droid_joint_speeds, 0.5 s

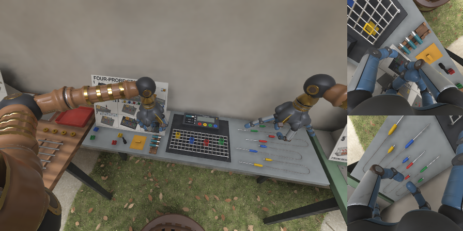R joints 70 86 -98 110 84 -84 40, 613 -407 135, 0 0 -100, 100 1 0, 15, tips 0 -18 163, 146 0 158, 0 18 163, -146 0 158. L joints 54 75 -100 119 72 -89 67, 573 204 78, 0 0 -100, -100 -2 0, 0, tips 0 -11 160, 40 0 179, 0 24 113, -40 0 179. Torso joints 385. Base. Camera 112 12 765, 63 11 -77, 17 -99 0

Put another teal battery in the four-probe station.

[0.00, 0.00, 0.00, 0.00, 0.00, 0.00, 0.00, 0.92, 0.000, 0.000, 0.000, 0.000, 0.000, 0.000, 0.000, 0.000, 0.000, 0.000, 0.000, 0.000, -0.02, -0.06, -0.07, 0.01, -0.08, 0.02, 0.03, 1.00, 0.000, -0.002, -0.002, 0.000, 0.000, 0.000, 0.000, 0.000, 0.000, 0.000, 0.000, 0.000, 0.000, 0.000, 0.000, 0.000]
